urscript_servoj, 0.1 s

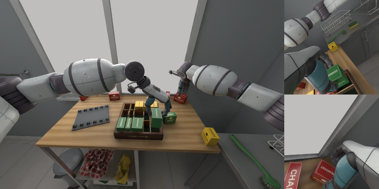R joints 110 39 -81 76 48 -85 77, 937 -315 1010, -1 0 -100, 76 -65 0, 82, tips 21 7 153, 30 109 155, 6 110 155. L joints 115 37 -83 113 101 -61 -17, 597 -62 1074, 1 1 -100, 1 100 1, 46, tips 21 -24 153, 30 -90 155, 6 -91 155. Torso joints 447. Base. Head 2 32. Camera 222 3 1424, 85 3 -53, 3 -100 0
servoj([1.9165, 0.6894, -1.4101, 1.3348, 0.8361, -1.4904, 1.3496]) # right
rq_move(78) # right
set_thumb([0.021, 0.007, 0.153]) # right
set_index([0.030, 0.109, 0.155]) # right
set_middle([0.006, 0.110, 0.155]) # right
servoj([2.0135, 0.6390, -1.4411, 1.9643, 1.7631, -1.0665, -0.2921]) # left
rq_move(156) # left
set_thumb([0.021, -0.024, 0.153]) # left
set_index([0.030, -0.090, 0.155]) # left
set_middle([0.006, -0.091, 0.155]) # left
set_torso([0.447])
set_base([0.000, 0.000, 0.0000])
set_head([0.0338, 0.5601])

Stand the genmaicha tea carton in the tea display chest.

servoj([1.9165, 0.6893, -1.4104, 1.3356, 0.8356, -1.4906, 1.3499]) # right
rq_move(77) # right
servoj([2.0113, 0.6386, -1.4410, 1.9633, 1.7633, -1.0653, -0.2935]) # left
rq_move(187) # left
set_thumb([0.022, -0.040, 0.150]) # left
set_index([0.030, -0.079, 0.153]) # left
set_middle([0.006, -0.086, 0.153]) # left
set_base([0.000, 0.000, -0.0002])
